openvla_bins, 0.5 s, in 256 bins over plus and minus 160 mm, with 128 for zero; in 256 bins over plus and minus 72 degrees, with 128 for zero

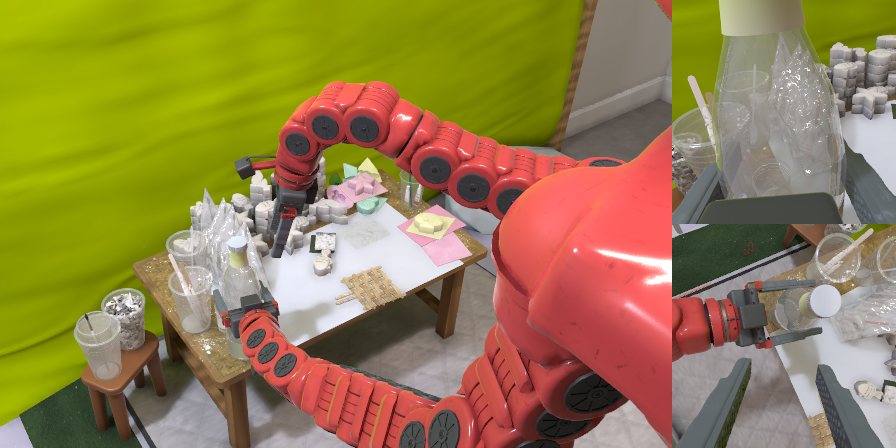R -101 22 1244, -25 69 68, -9 -71 69, 54. L -188 129 1408, -34 -35 87, 94 -19 29, 72. Camera 1099, 2 -79 -61

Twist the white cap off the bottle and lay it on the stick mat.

128 128 128 128 128 128 172 128 128 128 128 128 128 197
